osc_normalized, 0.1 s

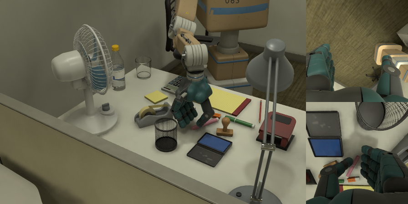R 673 -391 54, 1 1 -100, -73 -68 -2, 24, tips 0 -26 180, 43 24 183, 14 24 183, -14 24 183, -43 24 183. L 472 701 324, 0 0 -100, 0 -100 0, 156, tips 0 97 180, 43 -93 183, 14 -93 183, -14 -93 183, -43 -93 183. Camera 1710 -717 815, -84 14 -53, 18 98 -3

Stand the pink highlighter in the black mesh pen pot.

[0.002, 0.001, -0.049, 0.000, 0.000, 0.000, 0.69, 0.000, 0.000, 0.000, 0.000, 0.000, 0.000, 0.000, 0.000, 0.000, 0.000, 0.000, 0.000, 0.000, 0.000, 0.000, 0.000, 0.000, 0.000, 0.000, 0.000, 0.000, -1.00, 0.000, 0.000, 0.000, 0.000, 0.000, 0.000, 0.000, 0.000, 0.000, 0.000, 0.000, 0.000, 0.000, 0.000, 0.000]
